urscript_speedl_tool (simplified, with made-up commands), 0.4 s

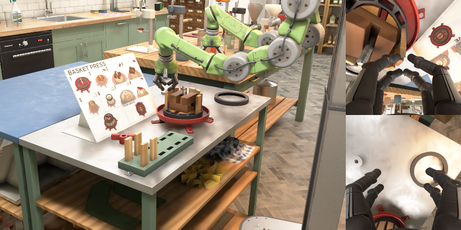R 201 437 1920, 1 98 19, 99 1 -10, 89, tips 19 -52 147, 18 53 147, -18 53 147, -18 -52 147. L -16 474 1604, 3 90 44, -100 1 5, 12, tips 18 15 145, 18 -13 145, -18 -9 146, -18 7 146. Base. Camera 630, 1 36 93, 100 -2 0

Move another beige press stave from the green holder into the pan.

right: speedl(in_tool([0.000, 0.000, 0.000, 0.00, 0.00, 0.00]), a=5)
right: rq_move(74)
right: set_thumb([0.000, 0.000, 0.000])
right: set_index([0.000, 0.000, 0.000])
right: set_middle([0.000, 0.000, 0.000])
right: set_ring([0.000, 0.000, 0.000])
left: speedl(in_tool([0.122, 0.027, -0.110, 0.08, 0.00, 0.19]), a=5)
left: rq_move(215)
left: set_thumb([0.000, 0.006, 0.003])
left: set_index([0.000, -0.008, 0.002])
left: set_middle([0.000, -0.023, 0.002])
left: set_ring([0.000, 0.024, 0.001])
set_base([0.000, 0.000, 0.000])
